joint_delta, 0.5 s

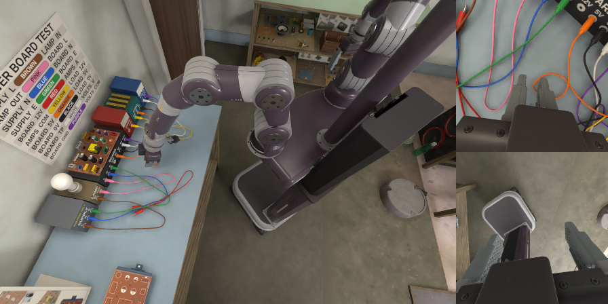R joints 52 -6 13 141 0 32 -31, 188 -354 226, 0 0 -100, -35 -94 0, 94. L joints 54 13 65 73 -48 11 67, 299 568 82, 11 39 -91, 96 -27 0, 19. Torso joints 746. Base. Camera -148 513 872, 35 -27 -90, -56 -83 4

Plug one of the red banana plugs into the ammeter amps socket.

R501501500500502500498500 L510345621564532565659500 B500500500
